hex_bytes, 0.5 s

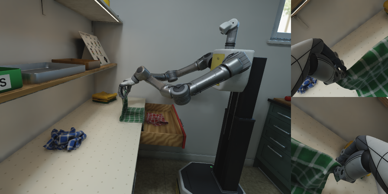R -152 347 1440, -12 99 1, -99 -12 11, 0, tips 18 46 133, 25 58 136, 6 56 135, -11 51 131. L -142 324 1164, -12 99 1, 99 12 -4, 0, tips 18 -45 134, 25 -58 136, 7 -57 136, -11 -51 131. Base. Camera 1313, 2 26 97, 100 -7 0

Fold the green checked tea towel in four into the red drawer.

7D56AA90288D7F9801FFF80080080080080080080080080080080080081799C92A7697FE80AFFF800800800800800800800800800800800800800800800
